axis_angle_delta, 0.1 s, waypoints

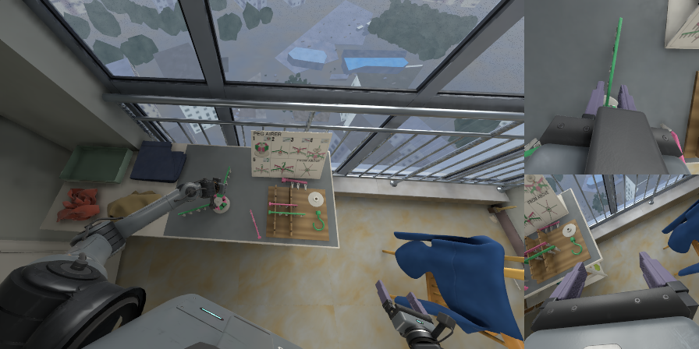R 257 -447 308, 68 4 -73, 3 -100 -3, 94. L 423 344 104, 39 7 -92, 17 -99 0, 28. Base. Head 22 67. Camera 214 22 1007, 36 15 -92, 37 -93 0

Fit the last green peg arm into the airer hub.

right position: 0.0 0.0 0.0
left position: 0.0 -2.3 4.4; rotation: 0.01 -0.02 -1.00 5.8
base: 0.0 0.0 0.0
head: -0.3 -0.1
